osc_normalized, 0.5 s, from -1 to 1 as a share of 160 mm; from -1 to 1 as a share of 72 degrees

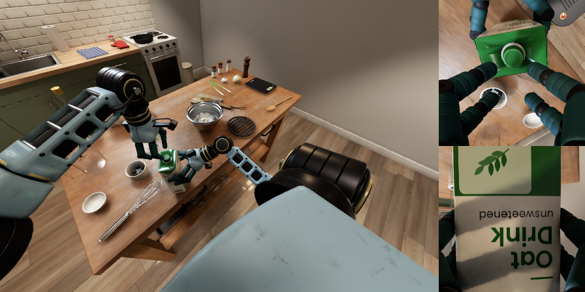R 437 -135 135, 45 78 -43, -86 50 0, 83, tips 18 -53 131, 19 46 132, -19 45 132, -19 -57 133. L 458 -119 255, 0 0 -100, -71 71 0, 29, tips 19 23 131, 19 -22 131, -19 -22 131, -19 22 131. Camera 109 -56 633, 45 -45 -77, -71 -71 0

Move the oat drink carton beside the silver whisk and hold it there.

[0.000, 0.000, 0.000, 0.000, 0.000, 0.000, -0.22, 0.000, 0.000, 0.000, 0.000, 0.000, 0.000, 0.000, 0.000, 0.000, 0.000, 0.000, 0.000, -0.008, 0.008, 0.000, 0.000, 0.000, 0.000, 0.46, 0.000, 0.000, 0.000, 0.000, 0.000, 0.000, 0.000, 0.000, 0.000, 0.000, 0.000, 0.000]
